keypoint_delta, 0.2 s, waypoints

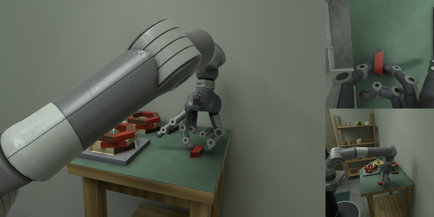R 118 309 742, -11 97 -23, -90 0 43, 30, tips 0 -32 176, 30 126 155, 0 21 177, -30 -25 119. Camera 336, 0 25 97, 100 -1 0

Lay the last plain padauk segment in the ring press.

R500500500478500510522500490t500505500i500500501m500489497r500500500
